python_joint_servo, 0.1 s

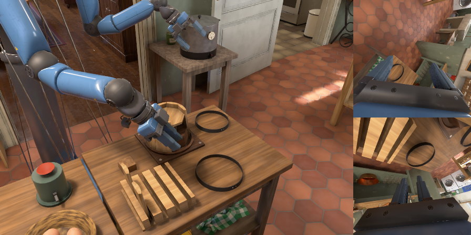R joints 16 16 81 24 -64 -25, 657 -293 193, 62 20 -76, -14 98 15, 26. L joints 10 -2 118 0 -71 -100, 558 303 281, 70 12 -71, 72 -5 70, 94. Torso joints 831. Base. Camera 864 -917 743, -25 78 -58, 95 30 -1
right.servo_j([0.274, 0.280, 1.422, 0.418, -1.116, -0.438])
right.gripper.move(0.026)
left.servo_j([0.183, -0.027, 2.060, 0.006, -1.247, -1.750])
left.gripper.move(0.094)
torso.move(0.831)
base.move(0.000, 0.000, 0.000)

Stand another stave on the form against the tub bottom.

right.servo_j([0.270, 0.280, 1.423, 0.415, -1.115, -0.435])
left.servo_j([0.187, -0.026, 2.056, 0.010, -1.246, -1.753])
base.move(0.001, 0.002, -0.005)
